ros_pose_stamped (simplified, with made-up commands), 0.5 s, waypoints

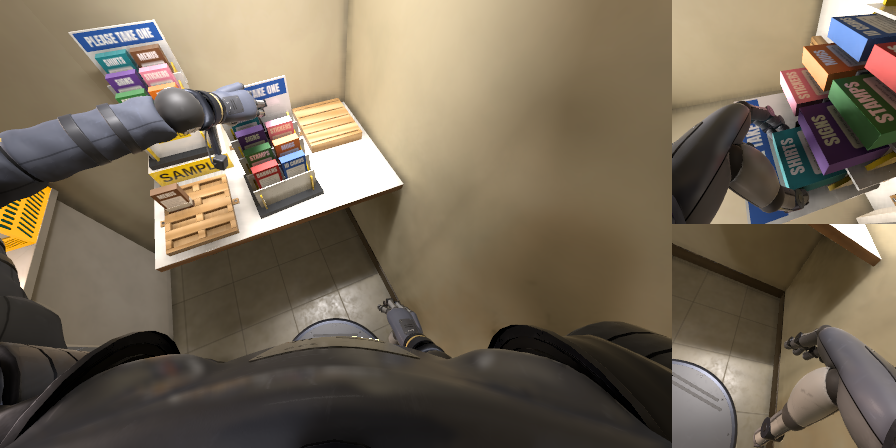R 174 -142 751, -6 11 -99, 100 8 -5, 96, tips 15 -12 123, 21 106 124, 4 106 125, -13 107 122, -28 104 102. L 670 240 1064, 72 35 -60, -44 90 -1, 70, tips 15 -3 124, 24 -89 125, 7 -89 125, -10 -43 56, -22 -42 51. Base. Camera 116 -1 1437, 50 -1 -87, -2 -100 0
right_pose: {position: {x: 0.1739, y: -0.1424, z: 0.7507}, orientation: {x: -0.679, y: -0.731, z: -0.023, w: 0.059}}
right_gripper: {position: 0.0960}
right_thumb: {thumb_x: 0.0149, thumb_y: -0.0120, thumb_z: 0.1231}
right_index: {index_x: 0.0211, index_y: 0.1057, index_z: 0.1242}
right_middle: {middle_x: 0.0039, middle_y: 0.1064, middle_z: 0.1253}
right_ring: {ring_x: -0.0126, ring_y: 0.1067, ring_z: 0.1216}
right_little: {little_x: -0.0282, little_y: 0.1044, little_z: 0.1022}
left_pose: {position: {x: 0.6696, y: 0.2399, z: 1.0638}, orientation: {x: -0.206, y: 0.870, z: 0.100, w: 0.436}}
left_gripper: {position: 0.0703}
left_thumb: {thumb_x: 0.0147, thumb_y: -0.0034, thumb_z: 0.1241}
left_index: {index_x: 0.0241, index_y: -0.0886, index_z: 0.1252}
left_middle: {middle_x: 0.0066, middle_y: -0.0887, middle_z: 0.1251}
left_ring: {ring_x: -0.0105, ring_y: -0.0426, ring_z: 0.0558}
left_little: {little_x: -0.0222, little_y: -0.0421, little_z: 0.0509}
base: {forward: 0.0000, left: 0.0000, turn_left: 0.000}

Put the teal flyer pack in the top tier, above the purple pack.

right_pose: {position: {x: 0.1739, y: -0.1426, z: 0.7509}, orientation: {x: -0.679, y: -0.731, z: -0.023, w: 0.059}}
right_index: {index_x: 0.0211, index_y: 0.1056, index_z: 0.1243}
left_pose: {position: {x: 0.6470, y: 0.2542, z: 1.0971}, orientation: {x: -0.201, y: 0.875, z: 0.098, w: 0.429}}
left_gripper: {position: 0.0796}
left_thumb: {thumb_x: 0.0147, thumb_y: 0.0012, thumb_z: 0.1241}
left_index: {index_x: 0.0240, index_y: -0.0938, index_z: 0.1252}
left_middle: {middle_x: 0.0066, middle_y: -0.0939, middle_z: 0.1250}
left_ring: {ring_x: -0.0105, ring_y: -0.0426, ring_z: 0.0578}
left_little: {little_x: -0.0216, little_y: -0.0411, little_z: 0.0529}
base: {forward: -0.0001, left: 0.0000, turn_left: 0.000}
